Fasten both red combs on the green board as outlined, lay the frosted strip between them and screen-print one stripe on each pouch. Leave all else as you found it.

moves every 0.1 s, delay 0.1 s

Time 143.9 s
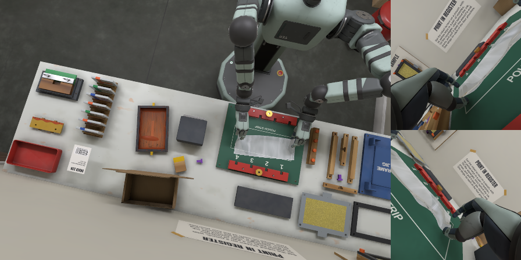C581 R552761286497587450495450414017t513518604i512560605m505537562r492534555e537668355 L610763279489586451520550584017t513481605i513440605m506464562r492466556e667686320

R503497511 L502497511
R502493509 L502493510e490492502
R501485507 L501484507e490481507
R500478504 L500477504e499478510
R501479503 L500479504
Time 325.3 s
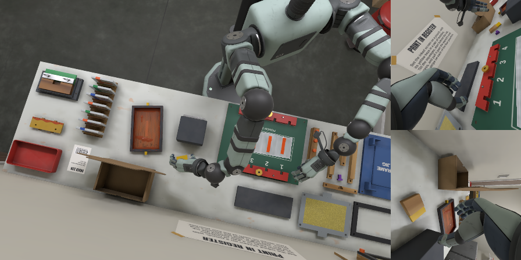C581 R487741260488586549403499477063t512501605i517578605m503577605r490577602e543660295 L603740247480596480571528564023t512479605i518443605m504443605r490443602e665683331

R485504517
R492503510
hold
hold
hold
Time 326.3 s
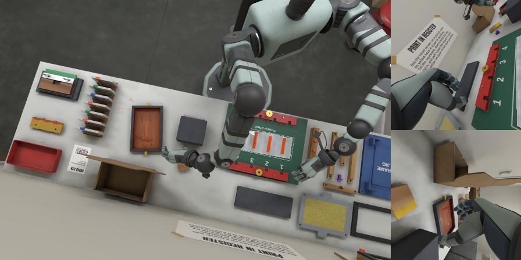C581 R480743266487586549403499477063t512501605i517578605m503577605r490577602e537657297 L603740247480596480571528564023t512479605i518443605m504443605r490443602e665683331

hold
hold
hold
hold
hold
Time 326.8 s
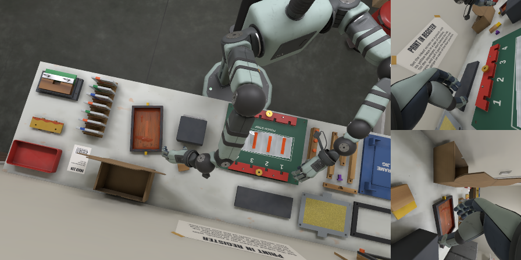C581 R480743266487586549403499477063t512501605i517578605m503577605r490577602e537657297 L603740247480596480571528564023t512479605i518443605m504443605r490443602e665683331

done
